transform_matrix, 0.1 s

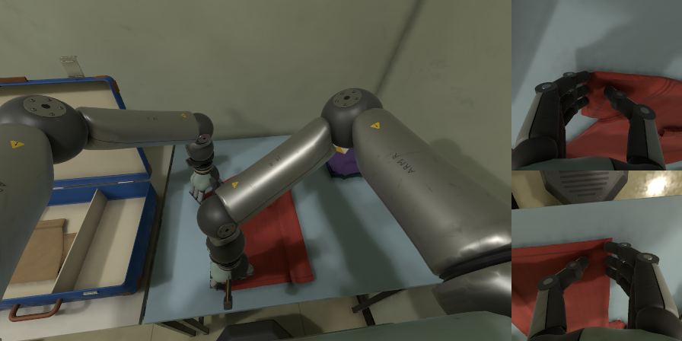R 314 35 780, 0 3 -100, 0 100 3, 23, tips 0 -22 145, 23 20 146, 0 20 146, -23 20 146. L 591 103 780, -3 4 -100, 58 -81 -5, 21, tips 0 20 144, 23 -19 146, 0 -19 147, -23 -19 147. Base. Head -7 49. Camera 133 -9 1429, 65 -8 -75, -12 -99 0
right matrix: -1.000 0.000 -0.001 0.314 0.000 1.000 0.030 0.035 0.001 0.030 -1.000 0.780; gripper: 0.023; thumb: 0.000 -0.022 0.145; index: 0.023 0.020 0.146; middle: 0.000 0.020 0.146; ring: -0.023 0.020 0.146
left matrix: 0.815 0.579 -0.027 0.591 0.580 -0.814 0.045 0.103 0.004 -0.052 -0.999 0.780; gripper: 0.021; thumb: 0.000 0.020 0.144; index: 0.023 -0.019 0.146; middle: 0.000 -0.019 0.147; ring: -0.023 -0.019 0.147
base: 0.000 0.000 0.000
head: -0.120 0.851

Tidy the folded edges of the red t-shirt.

right matrix: -1.000 0.000 -0.001 0.313 0.000 1.000 0.031 0.035 0.001 0.031 -1.000 0.778
left matrix: 0.815 0.579 -0.029 0.591 0.579 -0.814 0.045 0.103 0.003 -0.053 -0.999 0.777; gripper: 0.022; thumb: 0.000 0.021 0.145; middle: 0.000 -0.019 0.146; ring: -0.023 -0.018 0.147
head: -0.119 0.849
